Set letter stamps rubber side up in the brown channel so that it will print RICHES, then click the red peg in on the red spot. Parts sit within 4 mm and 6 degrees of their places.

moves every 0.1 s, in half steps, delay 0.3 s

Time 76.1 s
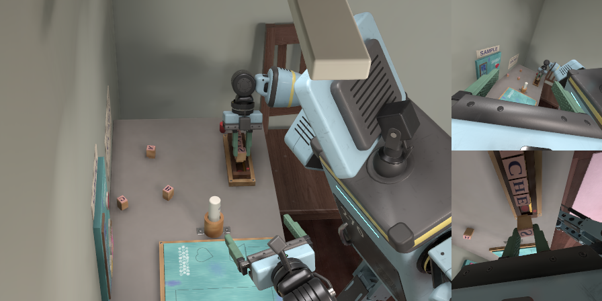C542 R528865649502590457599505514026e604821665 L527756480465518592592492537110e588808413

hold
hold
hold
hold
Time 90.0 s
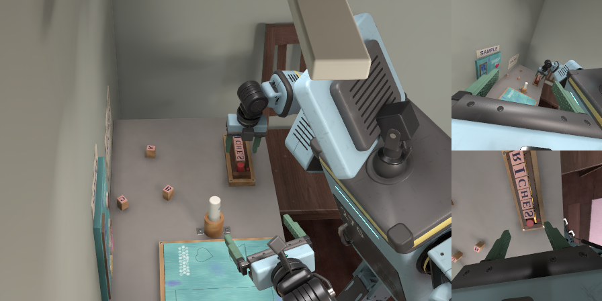C542 R527858650488599512599511510070e607813667 L527756480465518592592492537110e588809413

hold
hold
hold
hold
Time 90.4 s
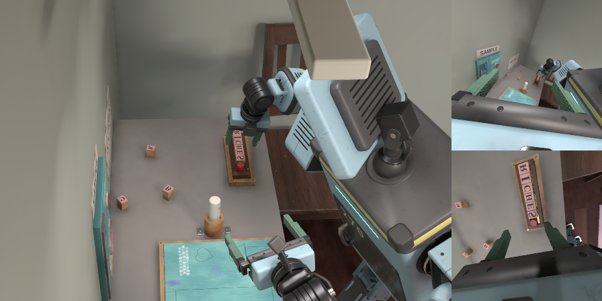C542 R526854651483597517598515510070e608813667 L527756480465518592592492537110e588809413

hold
hold
hold
hold
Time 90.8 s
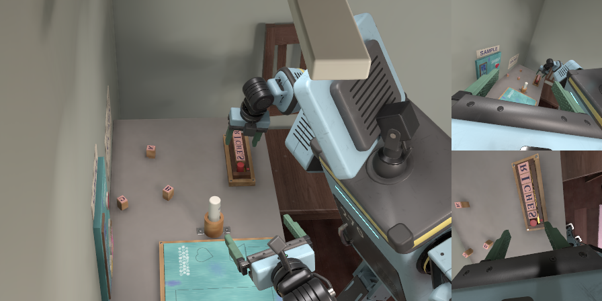C542 R526854650483597517598515510070e608813667 L527756480465518592592492537110e588808413

hold
hold
hold
hold
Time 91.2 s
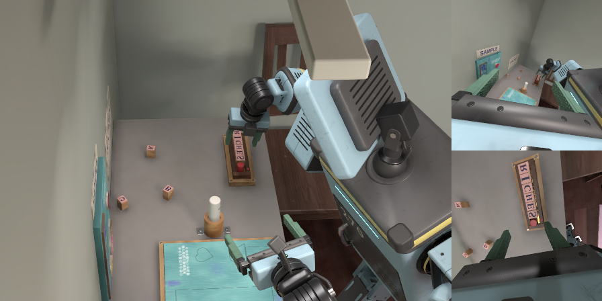C542 R526854650483597517598515510070e608813667 L527756480465518592592492537110e588808413

done
